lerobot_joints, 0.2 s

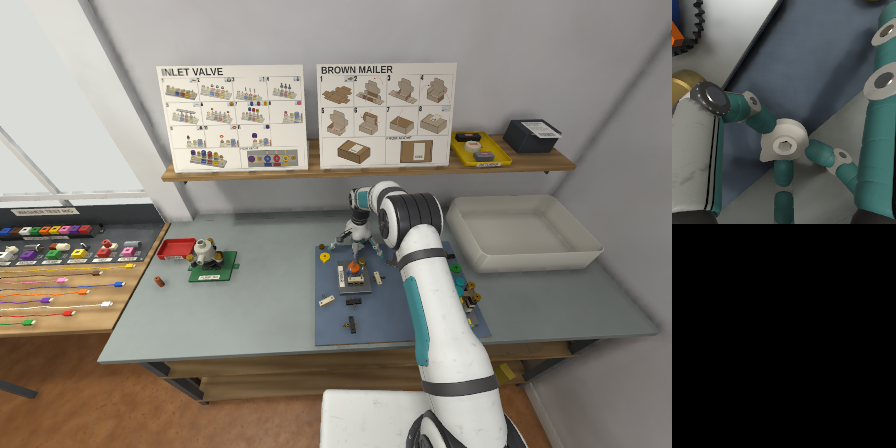R joints -10 62 67 0 51 19, 722 119 34, 0 0 -100, 99 -17 0, 36, tips 0 -24 132, 103 -34 138, 16 22 133, -16 22 132, -103 -33 138. Torso joints 758. Base. Camera 26 189 857, 71 1 -71, 2 -100 0
{"j1.pos": -10.0, "j2.pos": 61.5, "j3.pos": 67.1, "j4.pos": 0.4, "j5.pos": 51.2, "j6.pos": 19.4, "grip.pos": 23, "thumb_x.pos": 0.0, "thumb_y.pos": -24.2, "thumb_z.pos": 132.4, "index_x.pos": 103.1, "index_y.pos": -33.8, "index_z.pos": 137.6, "middle_x.pos": 15.6, "middle_y.pos": 22.2, "middle_z.pos": 132.6, "ring_x.pos": -15.7, "ring_y.pos": 21.5, "ring_z.pos": 132.4, "little_x.pos": -102.6, "little_y.pos": -33.4, "little_z.pos": 138.0, "t1.pos": 757.9, "forward.pos": 0.0, "left.pos": 0.0, "turn_left.pos": 0.0}

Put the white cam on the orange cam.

{"j1.pos": -10.2, "j2.pos": 54.7, "j3.pos": 75.5, "j4.pos": 0.4, "j5.pos": 49.7, "j6.pos": 18.7, "grip.pos": 14, "thumb_x.pos": 0.0, "thumb_y.pos": -20.7, "thumb_z.pos": 130.2, "index_x.pos": 101.1, "index_y.pos": -32.8, "index_z.pos": 138.6, "middle_x.pos": 12.9, "middle_y.pos": 18.5, "middle_z.pos": 130.9, "ring_x.pos": -14.4, "ring_y.pos": 18.7, "ring_z.pos": 131.3, "little_x.pos": -101.6, "little_y.pos": -33.4, "little_z.pos": 139.0, "t1.pos": 757.9, "forward.pos": -0.1, "left.pos": 0.0, "turn_left.pos": 0.0}
